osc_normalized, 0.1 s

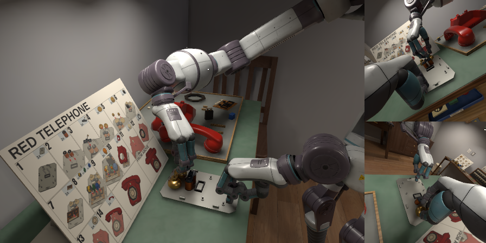R 711 -70 61, 0 5 -100, -7 100 5, 19, tips 21 38 153, 33 77 155, 9 78 155. L 624 79 24, 20 -17 -96, -75 60 -27, 0, tips 30 -54 100, 25 -62 154, 8 -54 93. Base. Camera 924 523 503, -31 -84 -44, -94 34 1

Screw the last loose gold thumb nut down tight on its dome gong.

[0.000, 0.000, 0.000, -0.001, -0.002, 0.017, 0.68, 0.000, 0.000, 0.000, 0.000, 0.000, 0.000, 0.000, 0.000, 0.000, 0.000, 0.000, 0.000, 0.000, 0.000, 0.000, 1.00, 0.000, 0.000, 0.000, 0.000, 0.000, 0.000, 0.000, 0.000, 0.000, 0.000, 0.000, 0.000]
